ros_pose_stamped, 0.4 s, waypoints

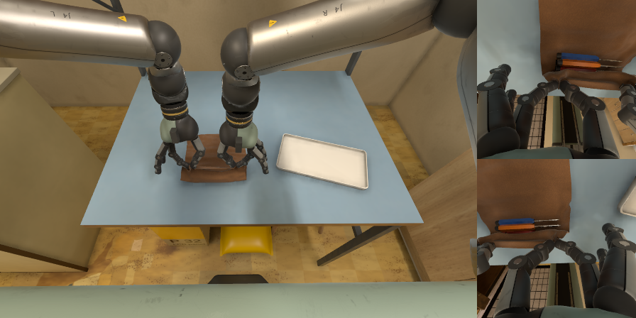R 459 0 77, -12 4 -99, -1 -100 -3, 0, tips 0 -12 145, 23 78 145, 0 4 146, -23 78 145. L 460 137 75, -30 -4 -95, 1 -100 4, 0, tips 0 13 146, 23 -78 145, 0 -4 147, -23 -77 145. Base. Camera 128 0 572, 57 -1 -82, -1 -100 0
right_pose: {position: {x: 0.4592, y: 0.0002, z: 0.0772}, orientation: {x: -0.998, y: 0.005, z: 0.060, w: 0.017}}
right_gripper: {position: 0.0000}
right_thumb: {thumb_x: 0.0000, thumb_y: -0.0121, thumb_z: 0.1452}
right_index: {index_x: 0.0230, index_y: 0.0779, index_z: 0.1448}
right_middle: {middle_x: 0.0000, middle_y: 0.0041, middle_z: 0.1463}
right_ring: {ring_x: -0.0230, ring_y: 0.0777, ring_z: 0.1449}
left_pose: {position: {x: 0.4605, y: 0.1366, z: 0.0754}, orientation: {x: 0.988, y: 0.003, z: -0.152, w: 0.020}}
left_gripper: {position: 0.0000}
left_thumb: {thumb_x: 0.0000, thumb_y: 0.0135, thumb_z: 0.1459}
left_index: {index_x: 0.0230, index_y: -0.0778, index_z: 0.1450}
left_middle: {middle_x: 0.0000, middle_y: -0.0038, middle_z: 0.1467}
left_ring: {ring_x: -0.0230, ring_y: -0.0772, ring_z: 0.1450}
base: {forward: 0.0000, left: 0.0000, turn_left: 0.000}

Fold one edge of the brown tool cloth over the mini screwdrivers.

right_pose: {position: {x: 0.4867, y: 0.0004, z: 0.0582}, orientation: {x: -0.996, y: 0.005, z: 0.082, w: 0.017}}
right_gripper: {position: 0.0004}
right_thumb: {thumb_x: 0.0000, thumb_y: 0.0167, thumb_z: 0.1287}
right_index: {index_x: 0.0230, index_y: 0.0781, index_z: 0.1448}
right_middle: {middle_x: 0.0000, middle_y: -0.0325, middle_z: 0.1184}
right_ring: {ring_x: -0.0230, ring_y: 0.0783, ring_z: 0.1447}
left_pose: {position: {x: 0.4893, y: 0.1360, z: 0.0557}, orientation: {x: 0.985, y: 0.003, z: -0.170, w: 0.017}}
left_gripper: {position: 0.0003}
left_thumb: {thumb_x: 0.0000, thumb_y: -0.0027, thumb_z: 0.1386}
left_index: {index_x: 0.0230, index_y: -0.0779, index_z: 0.1449}
left_middle: {middle_x: 0.0000, middle_y: 0.0156, middle_z: 0.1363}
left_ring: {ring_x: -0.0230, ring_y: -0.0773, ring_z: 0.1449}
base: {forward: 0.0000, left: -0.0001, turn_left: 0.000}
